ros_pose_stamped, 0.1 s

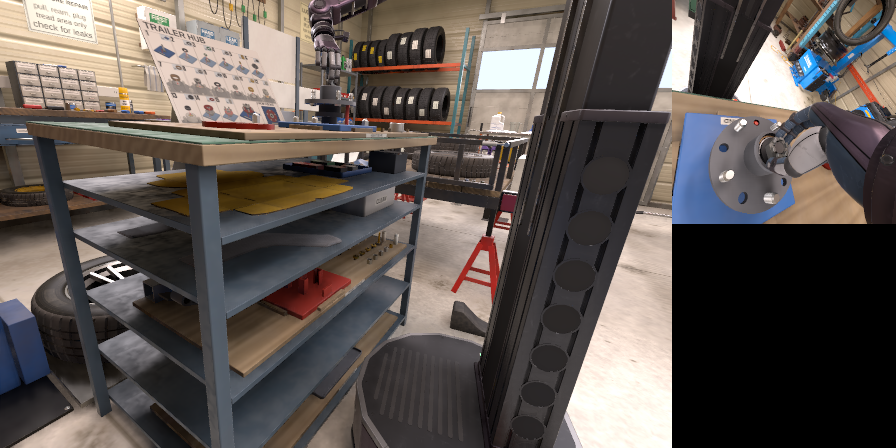R 439 -168 1000, 0 1 -100, -56 83 0, 27, tips 13 19 105, 20 59 105, 5 58 106, -8 34 56, -18 33 50. Base. Camera 131 707 891, 28 -91 -30, -95 -31 5
pose: {position: {x: 0.4385, y: -0.1679, z: 0.9997}, orientation: {x: -0.296, y: 0.955, z: 0.003, w: 0.002}}
gripper: {position: 0.0271}
thumb: {thumb_x: 0.0127, thumb_y: 0.0191, thumb_z: 0.1048}
index: {index_x: 0.0201, index_y: 0.0590, index_z: 0.1054}
middle: {middle_x: 0.0049, middle_y: 0.0585, middle_z: 0.1057}
ring: {ring_x: -0.0082, ring_y: 0.0339, ring_z: 0.0557}
little: {little_x: -0.0175, little_y: 0.0332, little_z: 0.0498}
base: {forward: 0.0000, left: 0.0000, turn_left: 0.000}

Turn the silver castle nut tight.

pose: {position: {x: 0.4390, y: -0.1678, z: 0.9998}, orientation: {x: -0.311, y: 0.951, z: -0.001, w: 0.000}}
gripper: {position: 0.0179}
thumb: {thumb_x: 0.0132, thumb_y: 0.0271, thumb_z: 0.1028}
index: {index_x: 0.0196, index_y: 0.0551, index_z: 0.1049}
middle: {middle_x: 0.0049, middle_y: 0.0542, middle_z: 0.1042}
ring: {ring_x: -0.0082, ring_y: 0.0339, ring_z: 0.0542}
little: {little_x: -0.0174, little_y: 0.0332, little_z: 0.0489}
base: {forward: 0.0000, left: 0.0001, turn_left: 0.000}
